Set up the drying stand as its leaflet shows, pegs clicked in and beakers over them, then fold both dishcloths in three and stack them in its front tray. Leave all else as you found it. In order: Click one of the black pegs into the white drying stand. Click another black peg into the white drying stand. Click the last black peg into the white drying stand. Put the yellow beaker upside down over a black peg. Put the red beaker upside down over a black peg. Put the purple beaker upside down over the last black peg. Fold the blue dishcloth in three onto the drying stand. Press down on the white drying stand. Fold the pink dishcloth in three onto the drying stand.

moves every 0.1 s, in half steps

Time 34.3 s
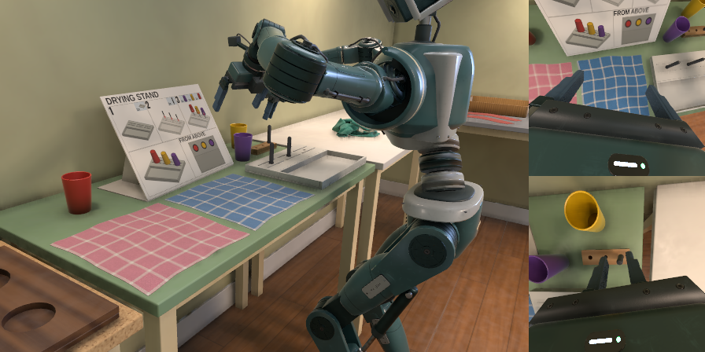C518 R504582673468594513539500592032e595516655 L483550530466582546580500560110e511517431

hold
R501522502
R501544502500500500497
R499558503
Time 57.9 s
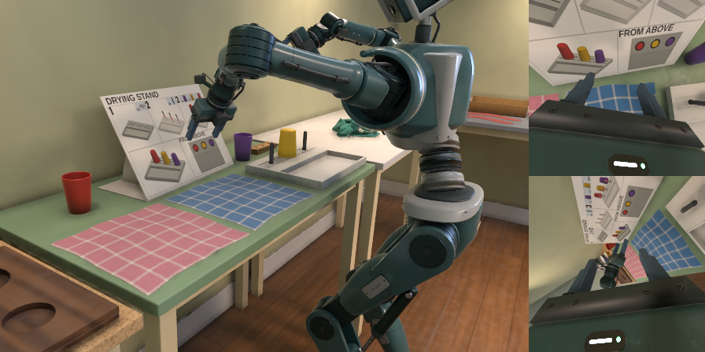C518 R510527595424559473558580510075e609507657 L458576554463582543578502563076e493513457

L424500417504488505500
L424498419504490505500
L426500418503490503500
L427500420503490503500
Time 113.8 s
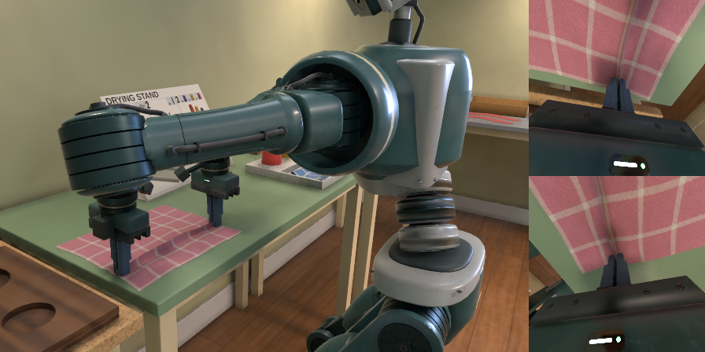C518 R473612485500600500420500561002e520540542 L437612430500600500584500445002e458534362

R498504501500502500500 L500504500
R500498500500496500500 L500498500500504500500
R500492500500492500500 L500490500500508500500
R500482500500494500500 L500482500500506500500
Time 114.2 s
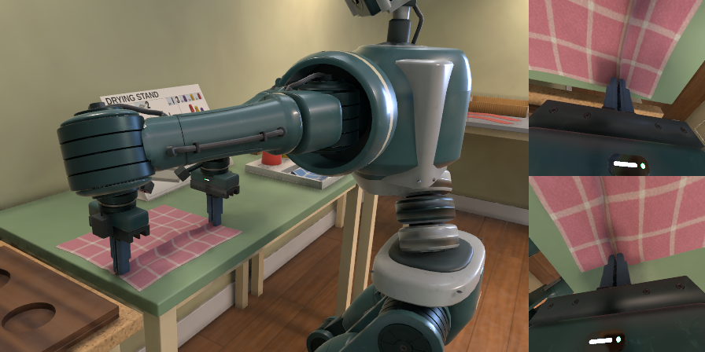C518 R473611485500600500419500558002e520540542 L437611430500600500582500443002e458534361

R500476500 L502478499
R500484500 L500484500
hold
L500500500
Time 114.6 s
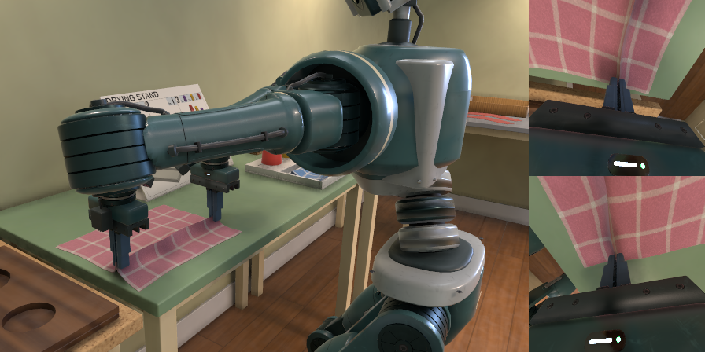C518 R473608485500600500419500558002e520538543 L437608430500600500582500443002e459533361

hold
R500496500 L500496500
R498474501 L498474501
R496446501 L499446503
R497422503 L499424503
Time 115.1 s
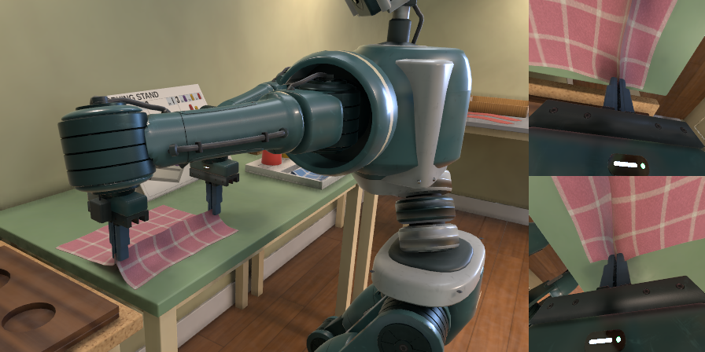C518 R473602485500600500419500558002e520535543 L437602430500600500582500443002e459532360

R497412503 L497412503
R497406503 L495406504
R496406501 L495404504
R496406501 L497404503
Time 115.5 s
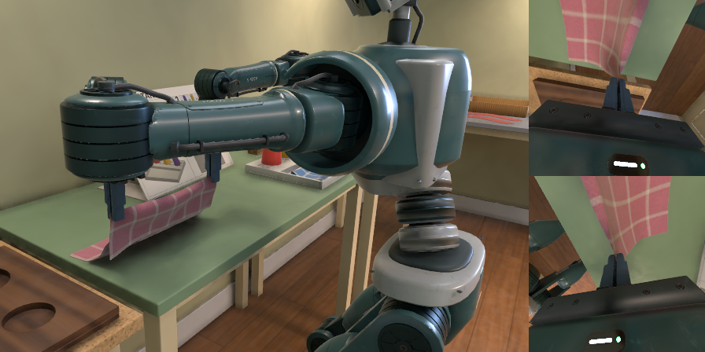C518 R472585486500600500419500558002e520525544 L436585431499600500582500443002e460528359

R496406501 L497406503499500498500
R497404503 L497406503e493472511
R501406508 L501408508e491470516
R516414522500498500500 L517414524e486468526
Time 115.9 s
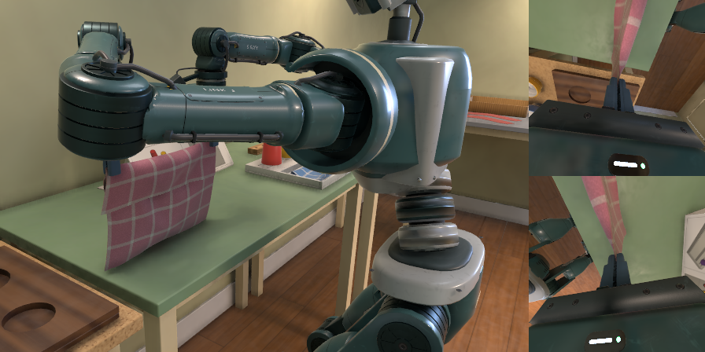C518 R471561487500600500419500558002e521514543 L436562432500600500582500443002e458522362

R535428538 L534426541500500500500
R553452558 L553450558
R567476567499500498500 L565476568
R572492572 L571492574
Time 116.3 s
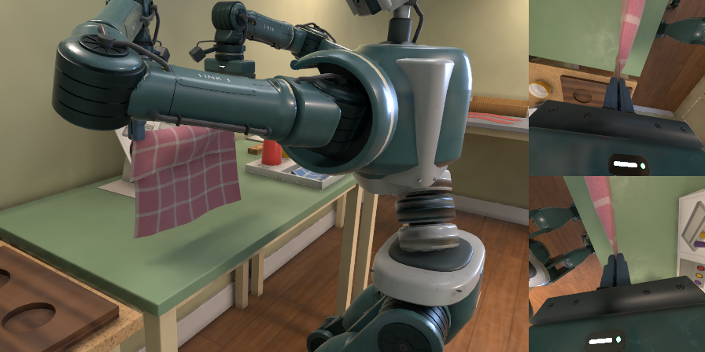C518 R480550496499600500418499557002e531510554 L444551441500600499582500443002e454517372

R575500573 L574498576e478474563
R575502573 L576500575501498497500e481472571
R575502573499498498500 L576500575e482476574
R575502573e599498550 L574500576e484476580
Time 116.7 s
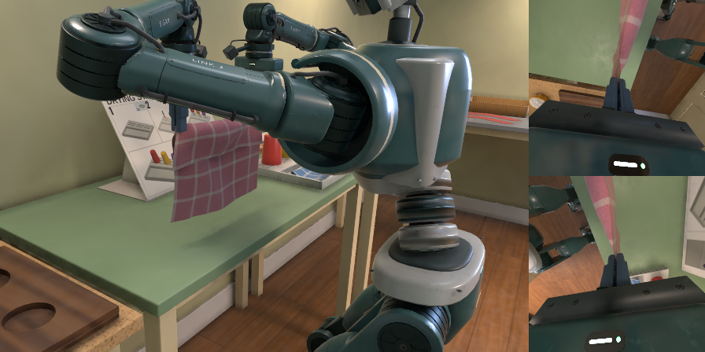C518 R498549514499600500418500557002e549512568 L462550459500600499582500443002e449511387

R575502573e607490543 L574502576502500499500e491476588
R575500573e606502536 L576500575e496478591
R575500573e604516529 L575500573e503476592
R574500571 L574500576e510476594
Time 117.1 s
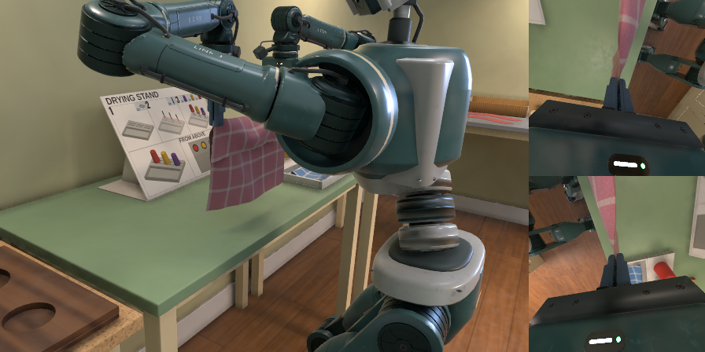C518 R514550530500600500418500557002e572512576 L478550475500600499583500444002e448506407

R574500571500498500500 L573500574e517478596
R575502573 L573500574e526480595
R575502573 L573500574
R572500570 L572500572502498499500
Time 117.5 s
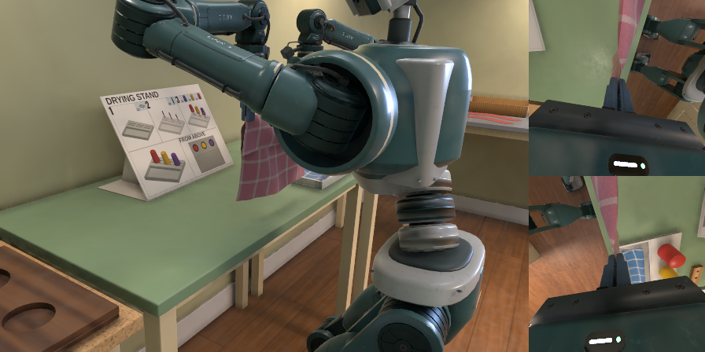C518 R528550544499600499417500556002e595519578 L492550489500600499583500444002e454501429

R566498566 L569498567
R554500551 L555500553
R539500537 L537500538
R519500519 L518500519
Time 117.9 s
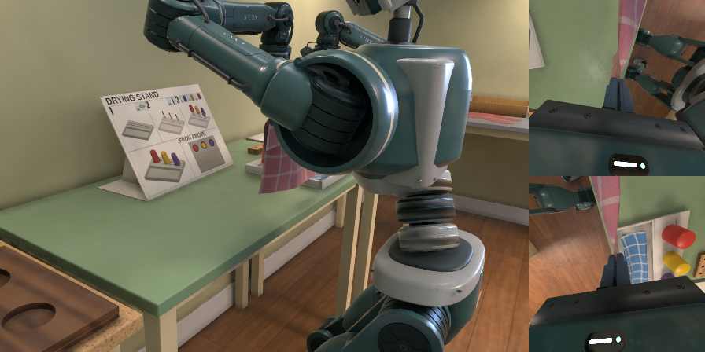C518 R542550558499600500417500556002e611523575 L506550503500600500583500444002e461499443

R505500507
L500500500
hold
R500500500500498500500
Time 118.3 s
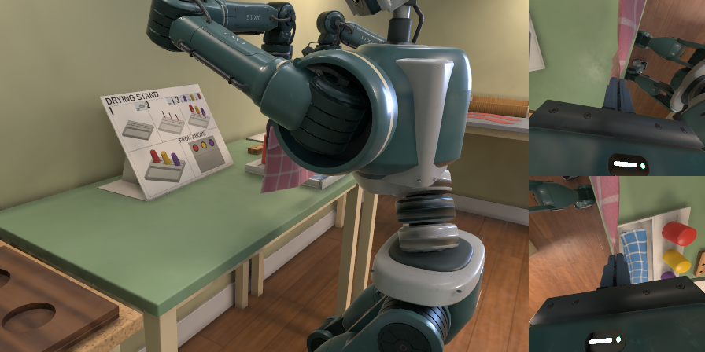C518 R543550559500600500417500556002e611524574 L507550504500600500583500444002e462499444

hold
hold
hold
B500499500
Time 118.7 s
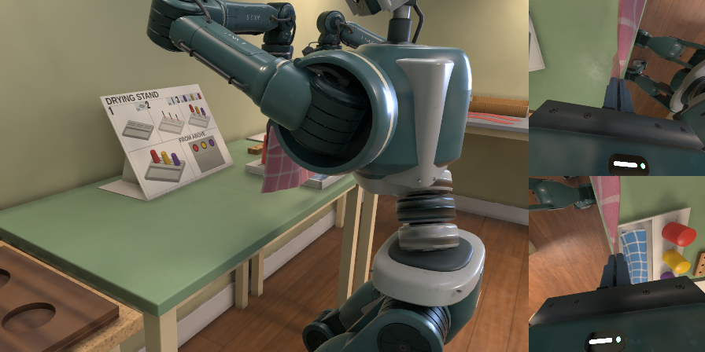C518 R543550559500600500417500555002e611524574 L507550504500600500583500444002e462499444

B500496500
B500492500
B500487500
B500483501
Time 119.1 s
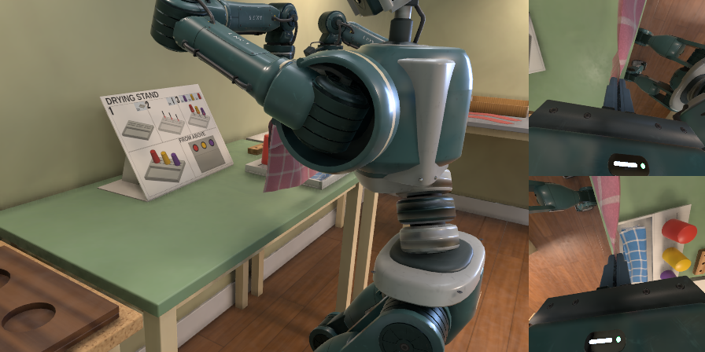C518 R545550561500600500417500555002e613524577 L508550507500600500583500444002e463499447

B500480501
B500477501
B500473500
B501470501
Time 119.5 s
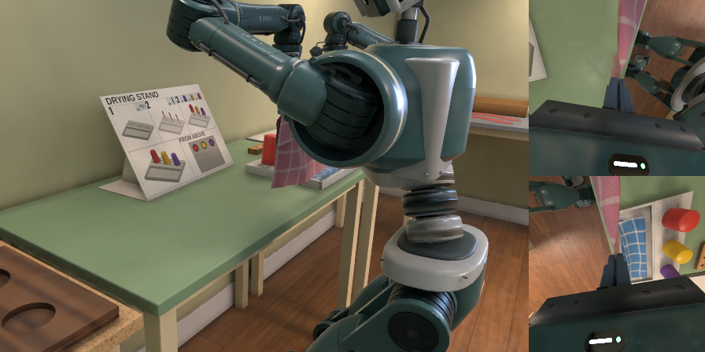C518 R549550568500600500417500555002e618524586 L513550513500600500583500445002e469499455

B501468501
B500466501
B500464501
R502500499 B500462501
